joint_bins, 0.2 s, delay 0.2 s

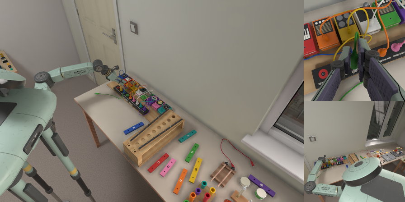R joints -27 98 87 95 86 54 -6, 789 -333 152, 27 -57 -78, -90 -43 0, 11. Torso joints 573. Base. Camera -392 -653 1108, 71 5 -70, 7 -100 -1

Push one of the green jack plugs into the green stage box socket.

135 116 137 138 178 136 76 14 129 128 128 128
